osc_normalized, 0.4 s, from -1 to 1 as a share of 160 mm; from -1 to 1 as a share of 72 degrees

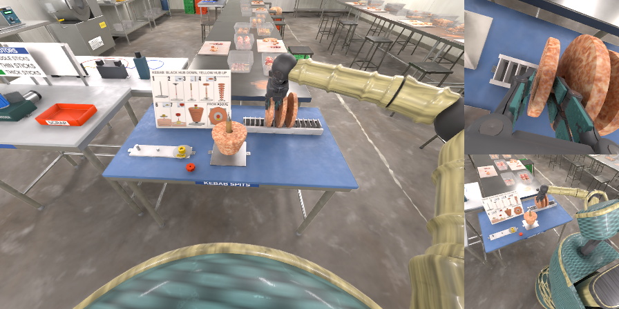R 897 -100 875, 46 2 -89, 5 -100 1, 33. Base. Head 6 47. Camera 130 8 1317, 68 7 -73, 11 -99 0

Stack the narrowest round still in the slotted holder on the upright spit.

[-0.001, 0.001, 0.000, 0.007, 0.001, 0.000, 1.00, 0.000, 0.000, 0.000, 0.000, 0.000]
